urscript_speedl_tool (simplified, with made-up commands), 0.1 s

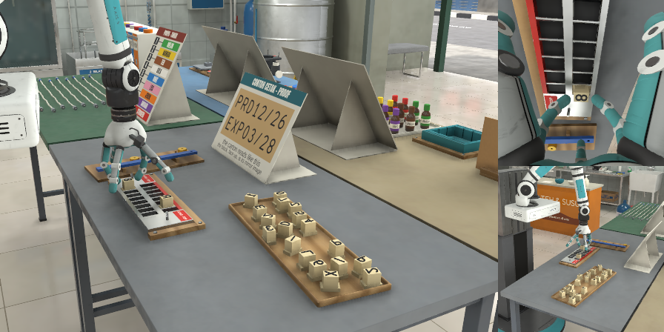R -299 482 1257, 0 100 -2, -92 1 39, 158, tips 0 -119 127, 112 -36 129, 16 22 147, -69 95 130, -26 -8 147. Base. Camera 530, 0 34 94, 100 0 0

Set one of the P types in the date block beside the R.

speedl(in_tool([0.018, -0.063, -0.079, 0.00, 0.01, 0.04]), a=5)
rq_move(0)
set_thumb([0.000, 0.000, 0.000])
set_index([0.000, 0.000, 0.000])
set_middle([0.000, 0.000, 0.000])
set_ring([0.000, 0.000, 0.000])
set_little([0.000, 0.000, 0.000])
set_base([0.000, 0.000, 0.00])
